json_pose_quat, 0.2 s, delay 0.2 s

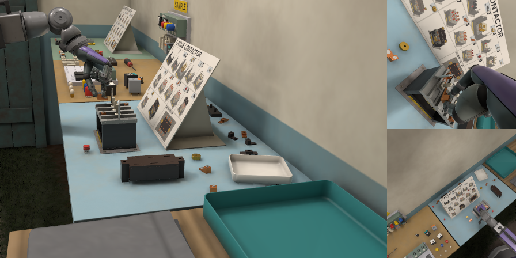R 619 217 141, 10 -41 -90, 91 40 -8, 0, tips 15 39 122, 16 61 122, 7 32 70, -8 29 64, -17 31 56. Base. Camera 987 -987 479, -6 94 -34, 99 8 5
{"arm": {"position": [0.619, 0.217, 0.141], "rotation": [0.159, 0.526, 0.822, -0.150], "gripper": 0.000, "thumb": [0.015, 0.039, 0.122], "index": [0.016, 0.061, 0.122], "middle": [0.007, 0.032, 0.070], "ring": [-0.008, 0.029, 0.064], "little": [-0.017, 0.031, 0.056]}, "base": [0.000, 0.000, 0.000]}

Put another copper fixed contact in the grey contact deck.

{"arm": {"position": [0.619, 0.217, 0.122], "rotation": [0.159, 0.526, 0.822, -0.151], "thumb": [0.018, 0.055, 0.115], "index": [0.018, 0.049, 0.119], "ring": [-0.008, 0.029, 0.063], "little": [-0.017, 0.031, 0.057]}}
